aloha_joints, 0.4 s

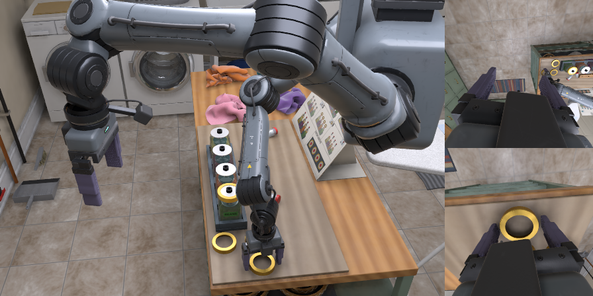R joints 57 -11 -121 71 -57 -24 63, 265 85 27, 1 0 -100, 93 36 1, 91. L joints -34 147 27 78 -78 48 114, 527 419 606, 0 0 -100, 0 -100 0, 94. Torso joints 714. Base. Camera 207 991 1121, 15 -79 -59, -99 -16 -3
[-0.587, 2.562, 0.471, 1.364, -1.365, 0.834, 1.990, 1.00, 0.986, -0.187, -2.117, 1.246, -0.994, -0.422, 1.101, 0.97, 0.714, 0.000, 0.000, 0.000]

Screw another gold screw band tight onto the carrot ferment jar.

[-0.587, 2.562, 0.471, 1.364, -1.365, 0.834, 1.990, 1.00, 0.985, -0.188, -2.118, 1.242, -0.990, -0.423, 1.098, 0.54, 0.714, 0.000, 0.000, 0.000]
